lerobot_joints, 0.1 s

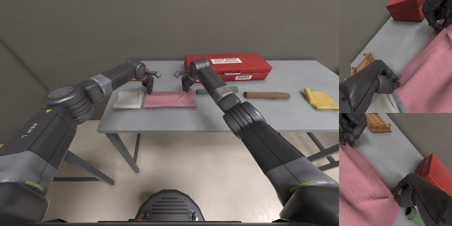R joints 67 5 -42 40 36 -67 7, 685 -98 881, -12 -3 -99, 96 27 -12, 0, tips 8 47 121, 19 49 124, 6 44 66, -10 42 58, -21 41 53. L joints 80 15 -86 45 72 -54 19, 680 120 881, -12 3 -99, -96 25 12, 0, tips 15 -41 125, 17 -50 125, 7 -44 67, -10 -42 59, -22 -41 53. Torso joints 310. Base. Head 0 49. Camera 87 0 1397, 64 0 -77, 0 -100 0
{"right_j1.pos": 67.5, "right_j2.pos": 4.7, "right_j3.pos": -42.1, "right_j4.pos": 40.5, "right_j5.pos": 36.5, "right_j6.pos": -66.6, "right_j7.pos": 7.0, "right_grip.pos": 0, "right_thumb_x.pos": 7.7, "right_thumb_y.pos": 46.7, "right_thumb_z.pos": 121.2, "right_index_x.pos": 18.6, "right_index_y.pos": 49.0, "right_index_z.pos": 123.5, "right_middle_x.pos": 6.4, "right_middle_y.pos": 43.9, "right_middle_z.pos": 66.4, "right_ring_x.pos": -10.3, "right_ring_y.pos": 42.1, "right_ring_z.pos": 58.4, "right_little_x.pos": -21.3, "right_little_y.pos": 41.1, "right_little_z.pos": 52.9, "left_j1.pos": 80.4, "left_j2.pos": 14.7, "left_j3.pos": -86.2, "left_j4.pos": 44.6, "left_j5.pos": 72.2, "left_j6.pos": -54.2, "left_j7.pos": 19.0, "left_grip.pos": 0, "left_thumb_x.pos": 14.5, "left_thumb_y.pos": -40.6, "left_thumb_z.pos": 124.6, "left_index_x.pos": 17.4, "left_index_y.pos": -50.5, "left_index_z.pos": 125.3, "left_middle_x.pos": 6.7, "left_middle_y.pos": -43.6, "left_middle_z.pos": 66.8, "left_ring_x.pos": -10.3, "left_ring_y.pos": -42.0, "left_ring_z.pos": 58.5, "left_little_x.pos": -21.5, "left_little_y.pos": -40.9, "left_little_z.pos": 53.1, "t1.pos": 310.4, "forward.pos": 0.0, "left.pos": 0.0, "turn_left.pos": 0.0, "pan.pos": 0.0, "tilt.pos": 48.6}

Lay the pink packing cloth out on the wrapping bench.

{"right_j1.pos": 67.0, "right_j2.pos": 5.3, "right_j3.pos": -41.9, "right_j4.pos": 41.3, "right_j5.pos": 35.8, "right_j6.pos": -63.8, "right_j7.pos": 6.9, "right_grip.pos": 1, "right_thumb_x.pos": 15.7, "right_thumb_y.pos": 35.8, "right_thumb_z.pos": 124.2, "right_index_x.pos": 15.6, "right_index_y.pos": 58.0, "right_index_z.pos": 125.5, "right_middle_x.pos": 6.4, "right_middle_y.pos": 43.9, "right_middle_z.pos": 72.4, "right_ring_x.pos": -10.3, "right_ring_y.pos": 41.1, "right_ring_z.pos": 63.4, "right_little_x.pos": -20.6, "right_little_y.pos": 39.9, "right_little_z.pos": 58.6, "left_j1.pos": 80.1, "left_j2.pos": 15.9, "left_j3.pos": -86.5, "left_j4.pos": 47.1, "left_j5.pos": 69.7, "left_j6.pos": -51.3, "left_j7.pos": 21.4, "left_grip.pos": 0, "left_thumb_x.pos": 15.5, "left_thumb_y.pos": -39.6, "left_thumb_z.pos": 124.6, "left_index_x.pos": 16.4, "left_index_y.pos": -54.5, "left_index_z.pos": 125.3, "left_middle_x.pos": 6.7, "left_middle_y.pos": -43.4, "left_middle_z.pos": 73.4, "left_ring_x.pos": -10.4, "left_ring_y.pos": -41.6, "left_ring_z.pos": 62.2, "left_little_x.pos": -20.5, "left_little_y.pos": -38.9, "left_little_z.pos": 59.1, "t1.pos": 310.4, "forward.pos": -0.2, "left.pos": -0.2, "turn_left.pos": 0.0, "pan.pos": 0.0, "tilt.pos": 48.6}
